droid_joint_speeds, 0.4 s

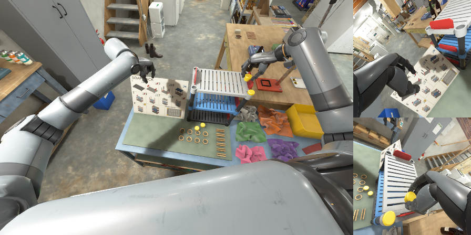R joints 9 63 10 99 84 -79 -28, 542 -451 446, 0 0 -100, 80 61 0, 26, tips 16 24 123, 25 66 124, 6 67 124, -13 42 56. L joints 51 39 -48 96 51 -65 20, 652 49 413, 2 1 -100, -80 60 -1, 19, tips 17 -22 124, 26 -71 125, 6 -44 75, -13 -40 66. Torso joints 918. Base. Head -10 59. Camera 117 -12 857, 51 -9 -86, -17 -99 0

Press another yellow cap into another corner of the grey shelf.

[1.00, -0.06, -0.52, -1.19, -0.04, -0.12, -0.53, 0.89, 0.004, 0.002, -0.001, 0.000, 0.000, 0.000, 0.000, 0.000, 0.000, 0.000, 0.002, 0.000, 0.00, 0.00, 0.00, 0.00, 0.00, 0.00, 0.00, 0.80, 0.000, 0.000, 0.000, 0.000, 0.000, 0.000, 0.000, 0.000, 0.000, 0.000, 0.000, 0.000, 0.000, 0.000, 0.000, 0.000, 0.00, 0.00]
